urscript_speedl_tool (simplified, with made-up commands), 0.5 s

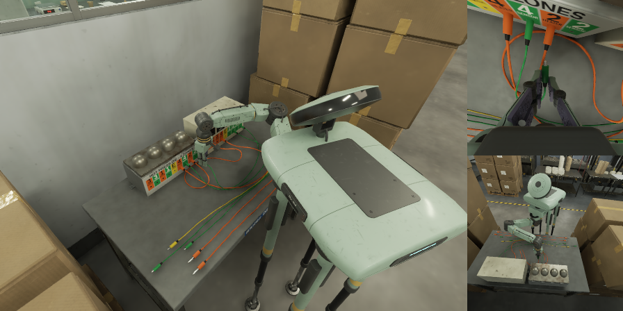R -127 864 918, -5 100 2, 45 1 89, 11. Base. Camera 952, 2 67 75, 100 -3 0

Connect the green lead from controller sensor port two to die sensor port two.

speedl(in_tool([0.069, 0.057, 0.052, -0.03, -0.01, 0.38]), a=5)
rq_move(255)
set_base([0.000, 0.000, 0.000])
